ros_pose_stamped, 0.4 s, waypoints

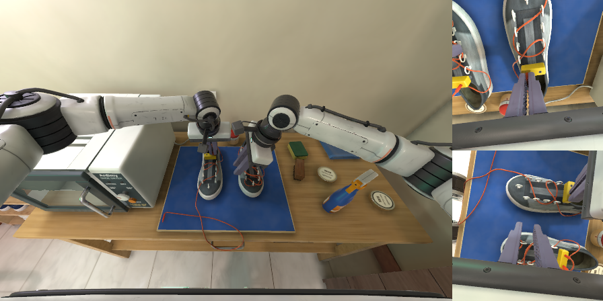R 463 -40 159, 9 33 -94, 99 1 10, 22. L 559 53 137, 28 1 -96, -4 100 0, 5. Base. Head 0 49. Camera 149 0 608, 66 0 -75, 0 -100 0
right_pose: {position: {x: 0.4629, y: -0.0398, z: 0.1594}, orientation: {x: -0.686, y: -0.706, z: -0.153, w: 0.084}}
right_gripper: {position: 0.0218}
left_pose: {position: {x: 0.5595, y: 0.0529, z: 0.1366}, orientation: {x: -0.018, y: 0.990, z: 0.001, w: 0.141}}
left_gripper: {position: 0.0048}
base: {forward: 0.0000, left: 0.0000, turn_left: 0.000}
head: {pan: 0.002, tilt: 0.850}

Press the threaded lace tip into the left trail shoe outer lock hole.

right_pose: {position: {x: 0.4627, y: -0.0398, z: 0.1598}, orientation: {x: -0.686, y: -0.707, z: -0.153, w: 0.084}}
left_pose: {position: {x: 0.5590, y: 0.0529, z: 0.1392}, orientation: {x: -0.015, y: 0.991, z: 0.001, w: 0.136}}
left_gripper: {position: 0.0000}
base: {forward: 0.0001, left: 0.0001, turn_left: 0.001}
head: {pan: 0.000, tilt: 0.849}
